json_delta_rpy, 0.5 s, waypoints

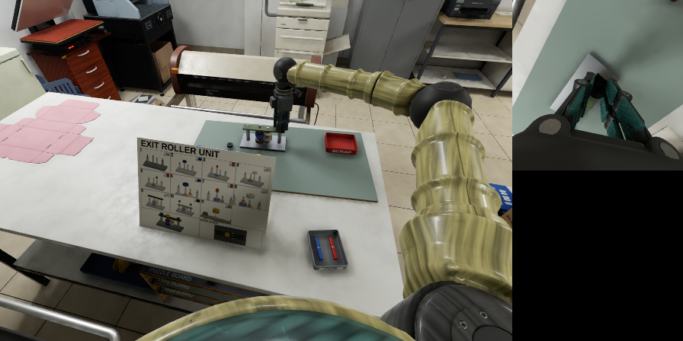R 860 -477 118, 0 0 -100, -98 18 0, 22. Base. Head -24 46. Camera 124 -34 720, 64 -28 -72, -41 -91 0

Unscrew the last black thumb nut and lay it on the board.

{"arm": {"position": {"x": 0.0, "y": 0.1, "z": 0.1}, "rotation": {"roll": 0.1, "pitch": 0.0, "yaw": 59.6}, "grip": 0.00}, "head": {"pan": 0.1, "tilt": 0.0}}
